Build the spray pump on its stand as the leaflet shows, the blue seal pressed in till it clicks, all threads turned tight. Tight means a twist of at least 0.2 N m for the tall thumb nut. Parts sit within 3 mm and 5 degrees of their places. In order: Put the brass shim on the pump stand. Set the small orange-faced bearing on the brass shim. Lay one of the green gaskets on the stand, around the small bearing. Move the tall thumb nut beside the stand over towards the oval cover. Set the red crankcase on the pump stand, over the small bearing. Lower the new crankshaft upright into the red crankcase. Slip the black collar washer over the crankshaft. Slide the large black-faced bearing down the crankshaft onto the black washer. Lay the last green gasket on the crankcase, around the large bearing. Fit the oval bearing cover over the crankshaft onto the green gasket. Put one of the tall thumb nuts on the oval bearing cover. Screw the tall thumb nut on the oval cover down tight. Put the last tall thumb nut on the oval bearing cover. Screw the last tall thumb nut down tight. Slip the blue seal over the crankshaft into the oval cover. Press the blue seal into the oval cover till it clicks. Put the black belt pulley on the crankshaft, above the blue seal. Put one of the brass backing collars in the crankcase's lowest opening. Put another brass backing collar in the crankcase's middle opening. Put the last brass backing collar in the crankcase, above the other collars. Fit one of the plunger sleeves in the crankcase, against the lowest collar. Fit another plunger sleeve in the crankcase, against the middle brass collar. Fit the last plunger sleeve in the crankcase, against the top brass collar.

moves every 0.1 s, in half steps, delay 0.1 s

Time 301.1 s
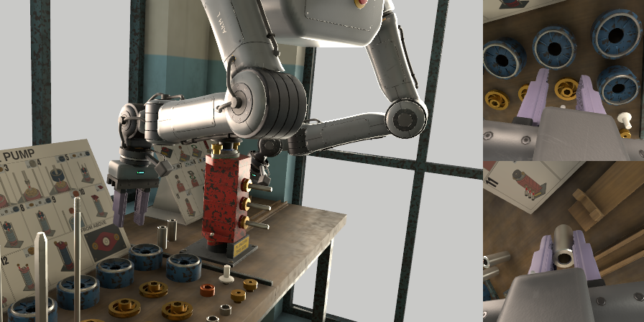C511 R495592583443580519571537560024e606518541 L444582486491600499576507565036e507511420

R586498420519506541500
R579498410518506536500
R570498402519504533500
R562500397517504532500
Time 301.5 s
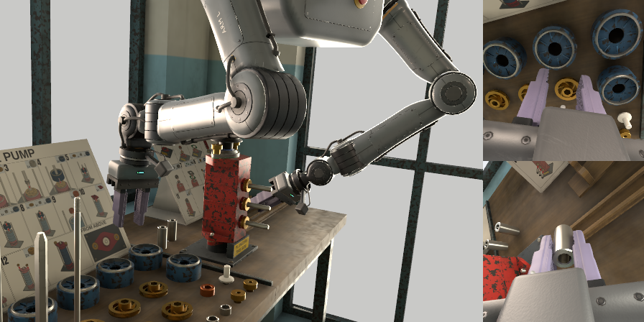C511 R515592566422555531560548564024e623502527 L444582486491600499576507565036e507511420

R558500395517504532500
R553496391518502529500
R548496388518502529500
R540496386518504529500
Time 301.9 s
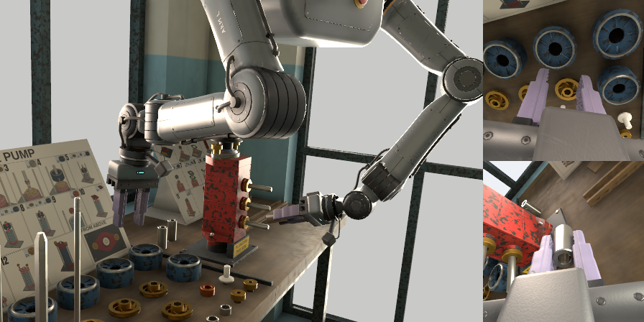C511 R530591540413528540549552570024e621497514 L444582486491600499576507565036e507511420

R524496392520504528500
R509494405518502526500
R486496442514500520500
R469498478509500513500
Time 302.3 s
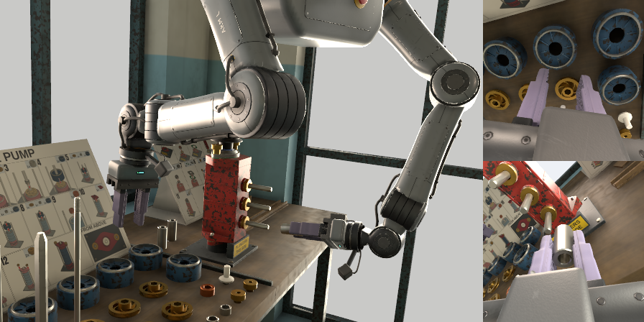C511 R535591519410507544541551576024e612502509 L444582486491600499576507565036e507511420

R471498501
R482498505
hold
hold
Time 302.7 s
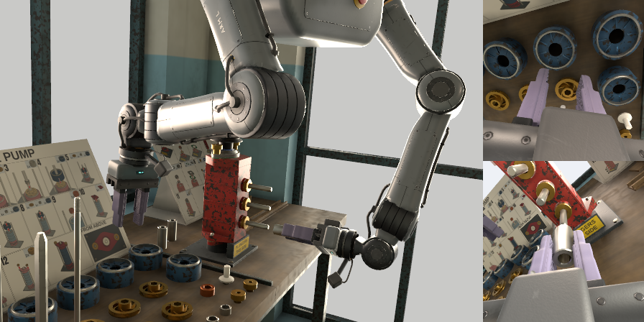C511 R530590516410501544538550578024e606506508 L443582486491600499576507565036e507511420

hold
R486500508501500502500
R473500514
R464498518
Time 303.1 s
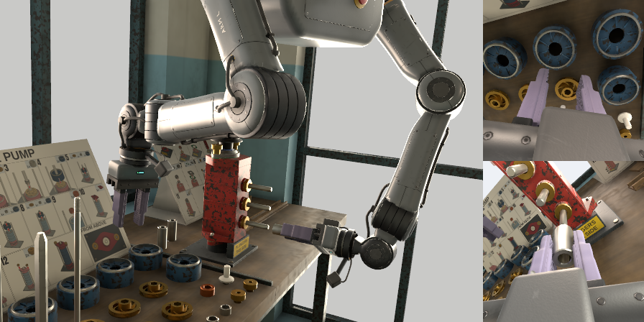C511 R529591517410500544538550578024e606506508 L444582486491600499576507565036e507511420

R464498518
R456500521
R448500524
R453498523
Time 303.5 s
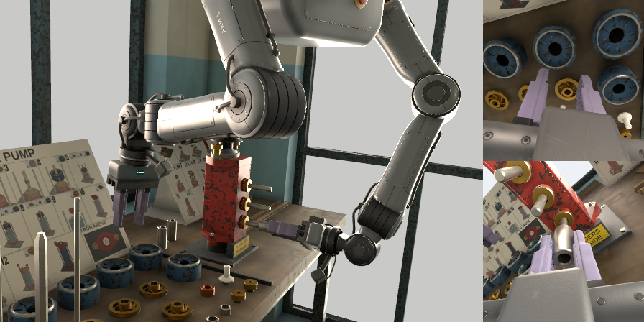C511 R520590521410500544538550578024e604508510 L444582486491600499576507565036e507511420

R465498517
R483500507
hold
hold
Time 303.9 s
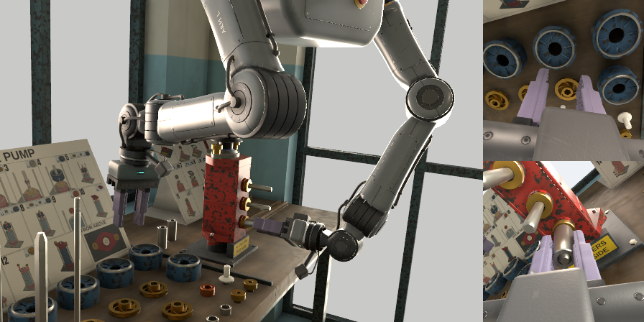C511 R513590524410500544538550578024e602510511 L444582486491600499576507565036e507511420

hold
hold
hold
R497500502500502500510
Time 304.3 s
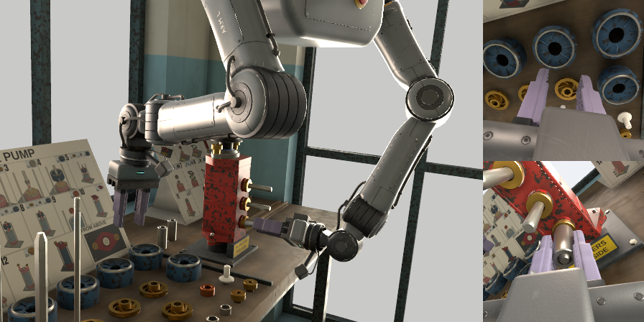C511 R513590524410500544538550578024e602510511 L444582486491600499576507565036e507511420

R497500502500502500509
hold
hold
R508500497 L501494504500500500497
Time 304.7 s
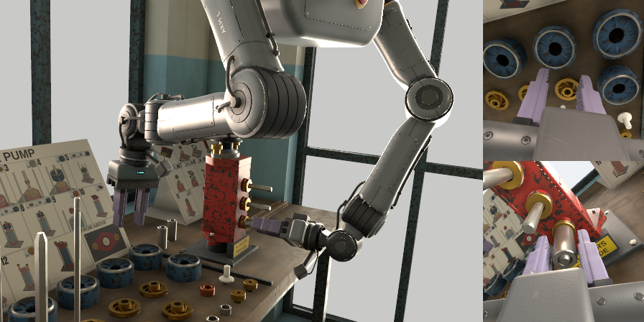C511 R512590525410500545539550578034e601510510 L444582486491600499576507565036e507511420

R533500484 L505476518
R556502475500498497500 L509460540501502502500
R557510480500496486500 L514468576501510504500
R546522499501492470500 L519488604500518507500
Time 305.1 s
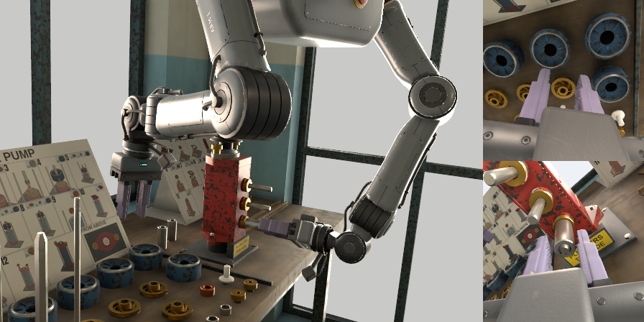C511 R519590522410501544539549578033e604508510 L445578491490600499576508564033e499511416

R529534531500490456500 L520504615500522507500
R520542559498490445500 L524516618499524506500
R517540579496492439500 L527524618500526503500
R513534591495494437500 L524530618498528501500
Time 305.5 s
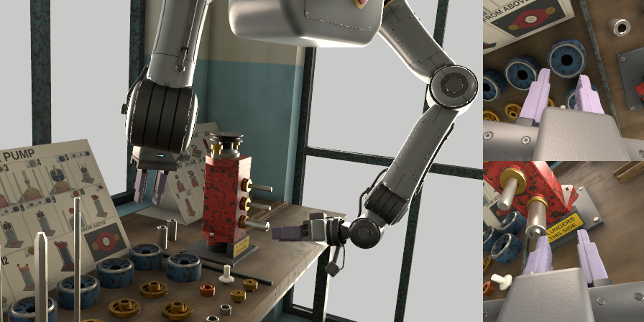C511 R526598527412529538547536580033e616502513 L449578514484599500584513552033e468519424

R514522596493498439500 L527534618498532497500
R515508602491500438500 L527536611496536491500
R520494601488502438500 L524534593496538483500
R524482600483504438500 L521530571496538481500
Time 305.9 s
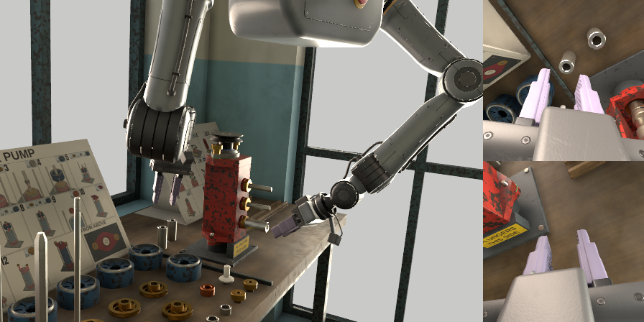C511 R529602548434568533557516581033e624498520 L455585539487599501595512530033e467527448

R529468597480506441500 L513524540497528482500
R531454593477508443500 L506516513499516488500
R532442583475508447500 L503508500
R532438573475506451500 L499502498499502498500
